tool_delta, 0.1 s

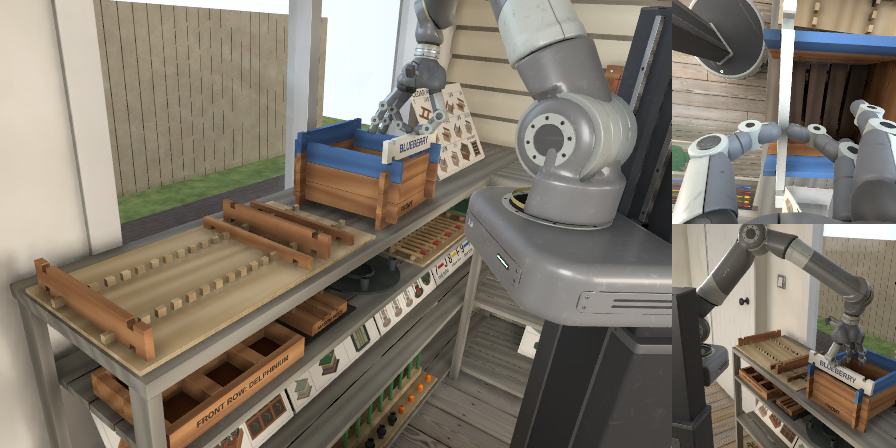R 205 239 1172, -8 99 -13, -85 1 53, 5, tips 0 -16 158, 30 95 176, 0 13 161, -30 95 176. Base. Camera 448, 2 39 92, 100 -6 0

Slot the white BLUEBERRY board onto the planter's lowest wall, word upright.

R501497500500500500495t500507496i500501500m500490494r500500500 B500500500
